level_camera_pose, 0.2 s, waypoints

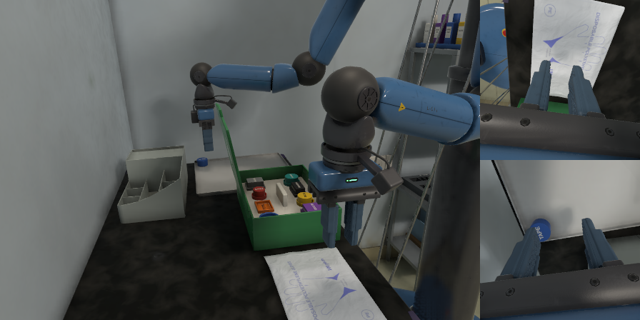R -122 341 1065, 0 100 0, 14 0 -99, 55. L 144 310 462, 0 100 0, -99 0 -14, 26. Base. Camera 432, -2 35 94, 100 5 0
R470585516500600500514500401055 L536578366500600500401500486026 B500500500

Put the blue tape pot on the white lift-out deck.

R464589524500600500514500401055
